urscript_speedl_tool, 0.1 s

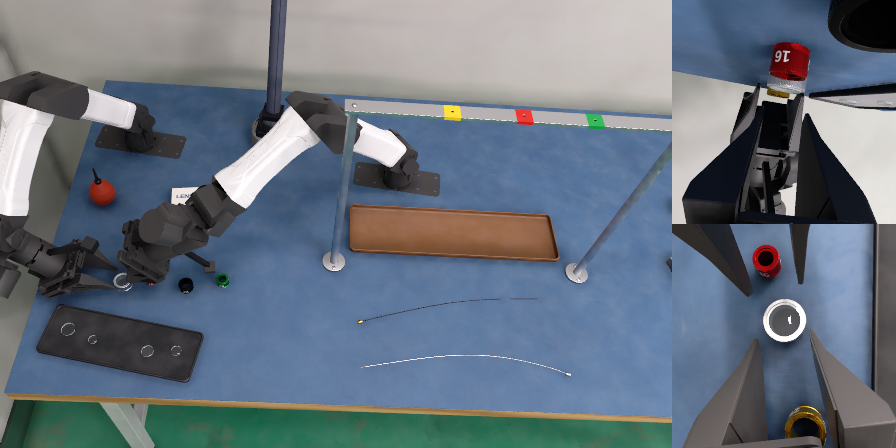R -363 1079 607, 60 80 2, 2 1 -100, 40. L -314 1058 606, -84 54 -4, 4 0 -100, 31. Camera 1103, 6 82 57, 100 -7 0

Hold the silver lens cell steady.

speedl(in_tool([0.000, 0.000, 0.000, 0.00, 0.00, 0.00]), a=5) # right
rq_move(119) # right
speedl(in_tool([0.005, 0.003, 0.007, 0.05, 0.00, 0.01]), a=5) # left
rq_move(148) # left
